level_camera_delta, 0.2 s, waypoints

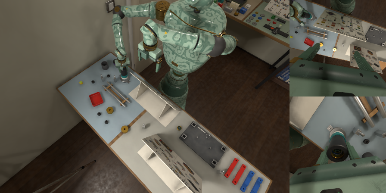R -155 1041 827, 0 100 1, -97 0 -26, 51. L 37 647 561, 0 100 0, 76 0 -65, 110. Base. Camera 1941, 2 87 49, 100 -2 0

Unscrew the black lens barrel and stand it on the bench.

R499499499499501499491 L499500500 B500500500
